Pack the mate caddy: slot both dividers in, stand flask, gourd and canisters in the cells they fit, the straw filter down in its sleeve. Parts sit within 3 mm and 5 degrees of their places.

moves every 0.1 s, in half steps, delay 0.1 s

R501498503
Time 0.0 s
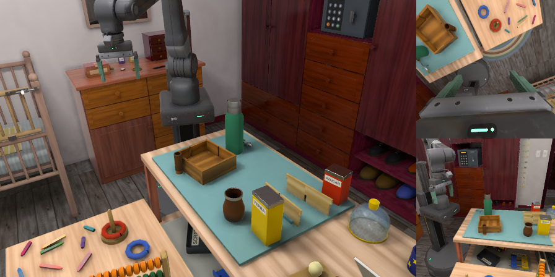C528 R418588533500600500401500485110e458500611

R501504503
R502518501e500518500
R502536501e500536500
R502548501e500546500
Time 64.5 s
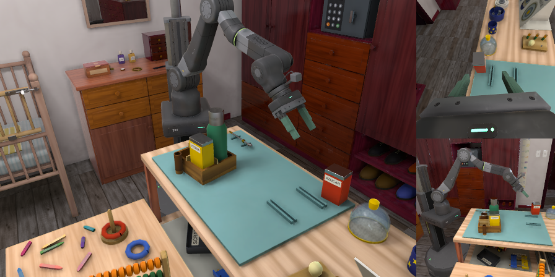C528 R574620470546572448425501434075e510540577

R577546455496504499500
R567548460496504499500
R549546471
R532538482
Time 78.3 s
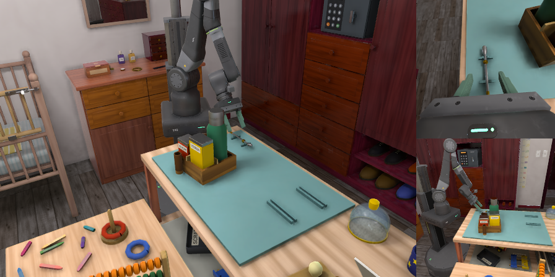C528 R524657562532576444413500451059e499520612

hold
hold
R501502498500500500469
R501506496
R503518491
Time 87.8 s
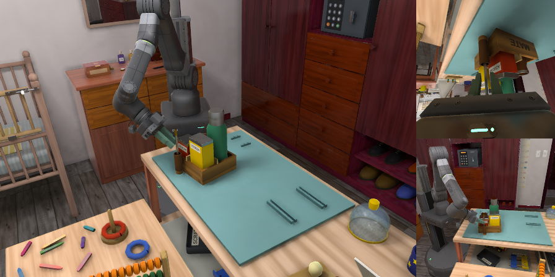C528 R463637503572564473536500593019e448530578

R455416518
R455412520
R457412519
R460418516
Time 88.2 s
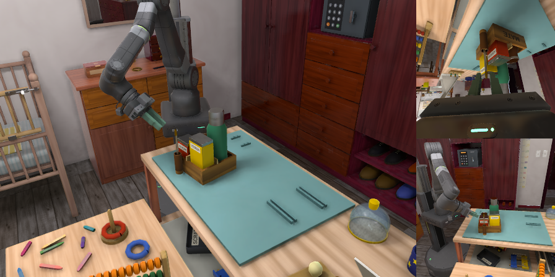C528 R453618507571564472536500593019e447524589

R470434513
R480452510
R489470507
R494486504
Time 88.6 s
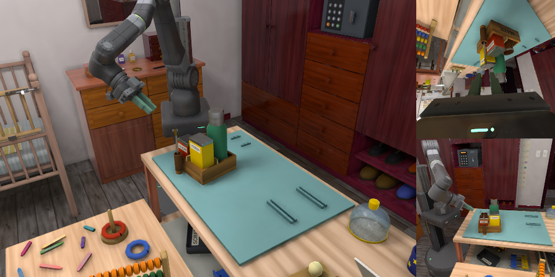C528 R448607509571564472536500593019e448521594

R499494502
hold
hold
hold
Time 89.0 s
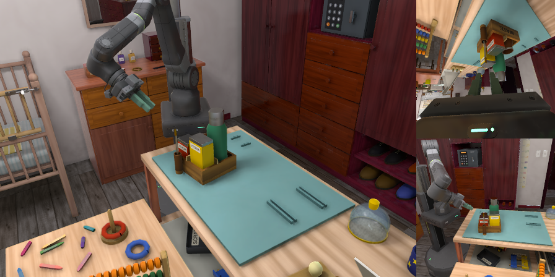C528 R447607509572564473536500593019e447521594

hold
hold
hold
hold
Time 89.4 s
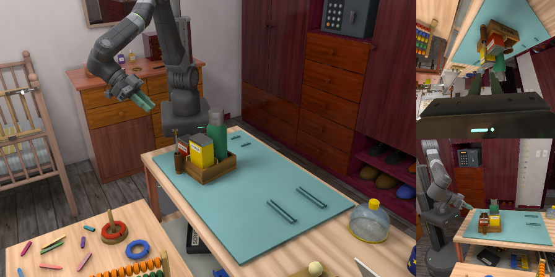C528 R447607509572564473536500593019e447521594

hold
hold
hold
hold
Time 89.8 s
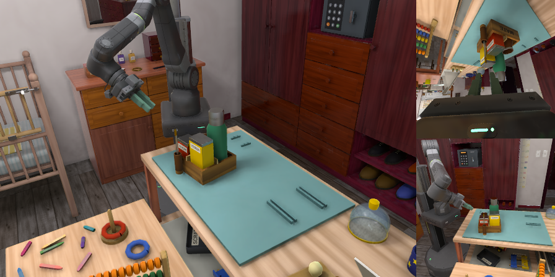C528 R447607509572564473536500593019e447521594

done
